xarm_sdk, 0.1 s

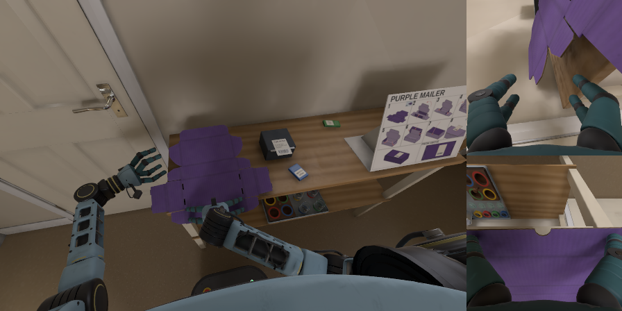R 367 2 796, 53 0 -85, 0 100 0, 112, tips 19 -95 113, 19 91 115, -19 94 113, -19 -94 113. L 553 186 880, 52 -85 -11, 0 12 -99, 84, tips 19 50 131, 19 -50 131, -19 -50 131, -19 50 131. Base. Head -12 53. Camera 125 -13 1424, 59 -12 -80, -20 -98 0
right.set_servo_cartesian([366.7, 1.7, 796.1, 179.9, 31.7, 179.8])
right.set_gripper_position(850)
right.move_thumb(19.1, -94.5, 112.6)
right.move_index(18.6, 91.4, 115.1)
right.move_middle(-18.6, 94.4, 113.1)
right.move_ring(-18.6, -94.3, 113.1)
left.set_servo_cartesian([553.1, 186.0, 879.8, -96.1, 3.4, -149.2])
left.set_gripper_position(638)
left.move_thumb(18.6, 50.2, 130.9)
left.move_index(18.6, -49.9, 130.9)
left.move_middle(-18.6, -49.8, 130.9)
left.move_ring(-18.6, 49.9, 130.9)
base.move(0.0, 0.0, 0.0)
head.move(-11.5, 52.8)

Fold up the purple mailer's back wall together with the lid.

right.set_servo_cartesian([366.9, 1.2, 795.9, 179.9, 31.8, 179.8])
right.move_thumb(18.4, -94.6, 112.5)
right.move_index(18.6, 93.9, 112.6)
right.move_middle(-18.6, 94.3, 113.5)
right.move_ring(-18.6, -94.3, 113.5)
left.set_servo_cartesian([579.7, 163.1, 869.2, -93.5, 1.7, -151.0])
left.set_gripper_position(639)
left.move_thumb(18.6, 50.5, 130.3)
left.move_index(18.6, -50.0, 130.7)
left.move_middle(-18.6, -49.9, 130.9)
left.move_ring(-18.6, 50.0, 130.7)
base.move(0.1, -0.1, 0.0)
